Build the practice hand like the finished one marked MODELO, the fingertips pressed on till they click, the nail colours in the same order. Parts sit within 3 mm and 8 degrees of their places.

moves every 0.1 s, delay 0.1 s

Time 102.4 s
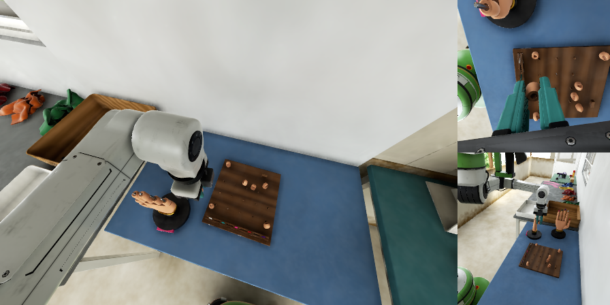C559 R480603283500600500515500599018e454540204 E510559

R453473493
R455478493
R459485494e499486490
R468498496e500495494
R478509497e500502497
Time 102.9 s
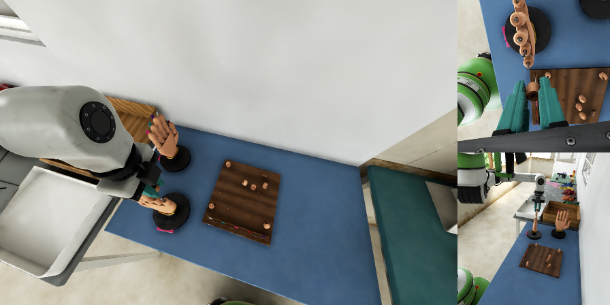C559 R456591279501600500515500599018e453533197 E510559

R490516499e501509498
R497515499e501510499
Re500503500
R501504500
hold
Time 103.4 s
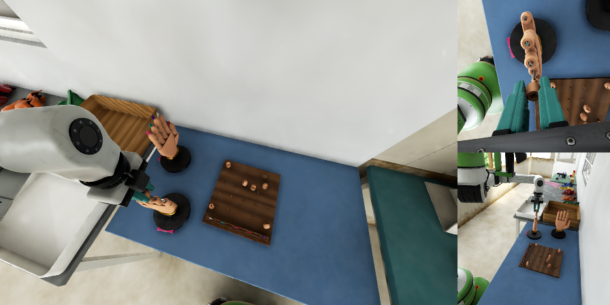C559 R450597278500600500515500599018e453536196 E510559

hold
hold
hold
R500507500
R500513500
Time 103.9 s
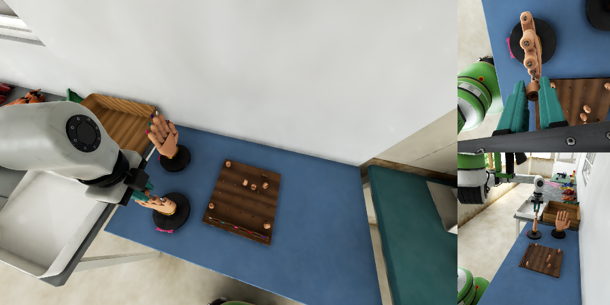C559 R450597278500600500515500599018e453535196 E510559

R500515500
R500513500
R500514499
R500515499
R500514500
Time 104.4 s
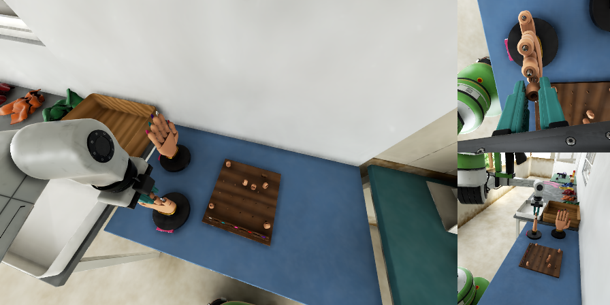C559 R450604278500600500515500599018e454539196 E510559

R500512500
R500507500
hold
hold
R500500500500500500510
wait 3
